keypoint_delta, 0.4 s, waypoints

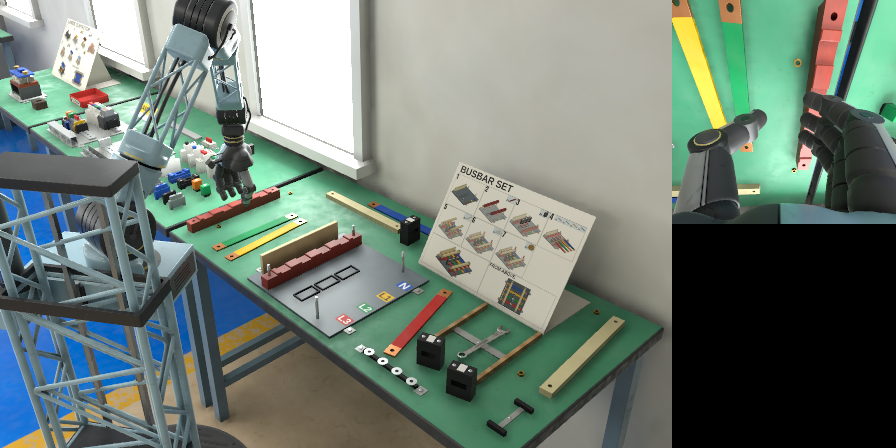R -336 967 1905, -4 100 4, -65 -6 75, 45, tips 0 -36 176, 30 33 178, 0 33 178, -30 33 178. Base. Camera 1066, -2 49 87, 100 4 0

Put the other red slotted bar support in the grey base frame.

R463515551505499496499499503t500500500i500500500m500500499r500500500
